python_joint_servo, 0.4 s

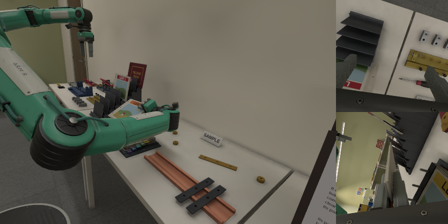R joints 22 51 -29 81 -37 72 -35, 575 -300 151, 12 99 -6, 47 -11 -87, 5. L joints 111 44 -99 108 106 -91 62, 543 197 363, 0 0 -100, 0 100 0, 110. Torso joints 692. Base. Camera 97 -930 395, 69 66 -31, 71 -71 6
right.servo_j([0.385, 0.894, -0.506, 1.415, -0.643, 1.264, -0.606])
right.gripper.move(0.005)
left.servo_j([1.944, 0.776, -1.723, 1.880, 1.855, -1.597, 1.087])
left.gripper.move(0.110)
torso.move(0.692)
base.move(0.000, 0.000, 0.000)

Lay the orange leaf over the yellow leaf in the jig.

right.servo_j([0.394, 0.920, -0.574, 1.329, -0.601, 1.312, -0.392])
right.gripper.move(0.000)
